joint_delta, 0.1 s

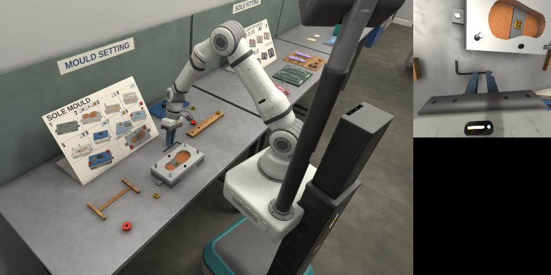R joints -18 40 110 31 40 -30, 494 221 34, -19 29 -94, -35 87 34, 18. Torso joints 478. Base. Camera -323 750 885, 56 -52 -64, -64 -77 6

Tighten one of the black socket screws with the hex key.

R520508500572525603500 B500500500
